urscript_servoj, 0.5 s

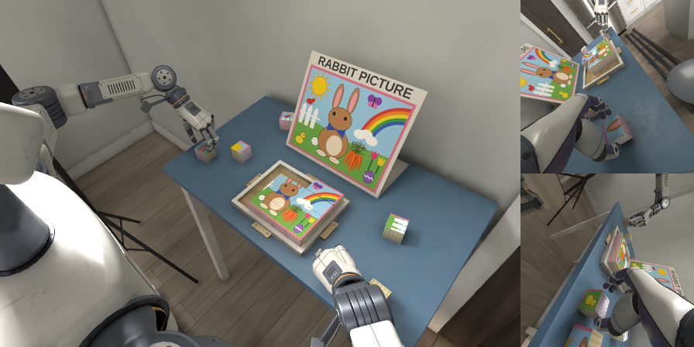R joints 69 85 -90 135 66 -30 -35, 429 -239 908, 52 -8 -85, 15 99 0, 54, tips 15 12 124, 24 81 126, 7 82 126, -10 40 66, -22 39 60. L joints 73 70 -80 90 118 -67 -67, 511 339 909, -1 0 -100, -19 98 0, 54, tips 15 -12 125, 24 -81 125, 6 -81 125, -10 -41 66, -22 -39 60. Torso joints 676. Base. Camera 127 -376 1588, 44 52 -73, 69 -72 -10
servoj([1.2069, 1.4818, -1.5657, 2.3546, 1.1519, -0.5206, -0.6181]) # right
rq_move(111) # right
set_thumb([0.015, 0.012, 0.124]) # right
set_index([0.024, 0.081, 0.126]) # right
set_middle([0.007, 0.082, 0.126]) # right
set_ring([-0.010, 0.040, 0.066]) # right
set_little([-0.022, 0.039, 0.060]) # right
servoj([1.2786, 1.2142, -1.4009, 1.5771, 2.0592, -1.1700, -1.1739]) # left
rq_move(112) # left
set_thumb([0.015, -0.012, 0.125]) # left
set_index([0.024, -0.081, 0.125]) # left
set_middle([0.006, -0.081, 0.125]) # left
set_ring([-0.010, -0.041, 0.066]) # left
set_little([-0.022, -0.039, 0.060]) # left
set_torso([0.676])
set_base([0.000, 0.000, 0.0000])

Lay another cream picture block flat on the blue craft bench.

servoj([1.1659, 1.4545, -1.5857, 2.3193, 1.0869, -0.4798, -0.5963]) # right
set_little([-0.021, 0.039, 0.059]) # right
servoj([1.2495, 1.2113, -1.4044, 1.5742, 2.0520, -1.1379, -1.1947]) # left
set_index([0.024, -0.082, 0.125]) # left
set_middle([0.006, -0.082, 0.125]) # left
set_little([-0.021, -0.039, 0.059]) # left
